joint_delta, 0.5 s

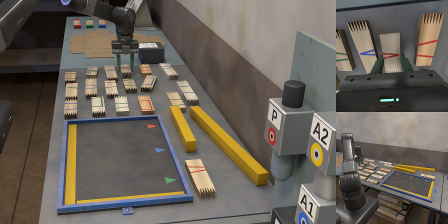R joints -46 69 43 0 69 -44, 594 460 30, 0 0 -100, 100 0 0, 42. Torso joints 500. Base. Camera 444 -1309 619, 17 90 -41, 98 -18 2

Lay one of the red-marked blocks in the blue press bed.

R548398608500494452490 B500500500
